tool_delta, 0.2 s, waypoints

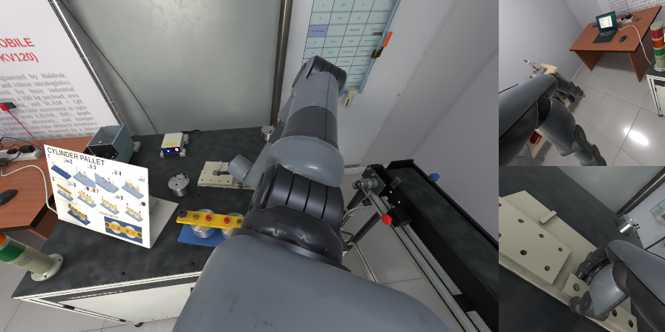R -36 659 554, 1 100 -1, 11 1 99, 28, tips 16 22 123, 25 66 124, 6 67 124, -14 43 56. L -494 132 -311, 0 100 0, 93 0 -36, 96, tips 17 13 122, 29 -106 123, 6 -107 125, -18 -107 121. Base. Head -69 45. Camera 685, 0 71 70, 100 0 0

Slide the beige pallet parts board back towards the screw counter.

R513529500500500496486t504527492i499488496m500488495r500500500 L500500500 B500500500 E500500
